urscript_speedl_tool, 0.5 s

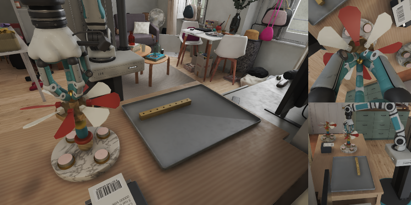R -197 207 346, 0 100 0, -81 0 -59, 14, tips 0 -14 145, 14 -5 146, 9 12 146, -9 12 146, -14 -4 146. Base. Camera 431, 2 56 83, 100 -3 0

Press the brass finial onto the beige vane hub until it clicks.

speedl(in_tool([0.000, -0.002, 0.012, 0.00, 0.00, 0.00]), a=5)
rq_move(255)
set_thumb([0.000, 0.000, 0.000])
set_index([0.000, 0.000, 0.000])
set_middle([0.000, 0.000, 0.000])
set_ring([0.000, 0.000, 0.000])
set_little([0.000, 0.000, 0.000])
set_base([0.000, 0.000, 0.000])
